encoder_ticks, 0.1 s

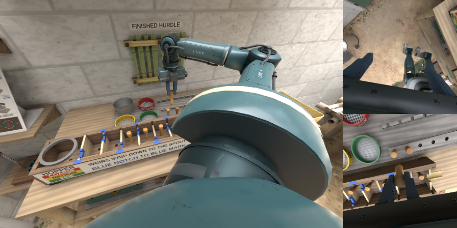R joints 64 96 -58 105 -86 96 52, 334 -510 222, -2 -1 -100, -67 -74 2, 20. L joints 154 58 -115 100 -53 114 -138, 347 316 466, 0 0 -100, 0 -100 0, 110. Torso joints 448. Base. Head -59 42. Camera 72 -72 543, 38 -64 -67, -86 -51 0
2781,3143,1386,3245,1067,3145,2642,20,3797,2711,736,3182,1441,3349,479,110,448,0,0,2048,1376,2526

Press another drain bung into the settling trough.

2787,3035,1419,3278,1046,3193,2775,0,3796,2711,736,3182,1441,3349,479,110,448,0,0,2048,1376,2526
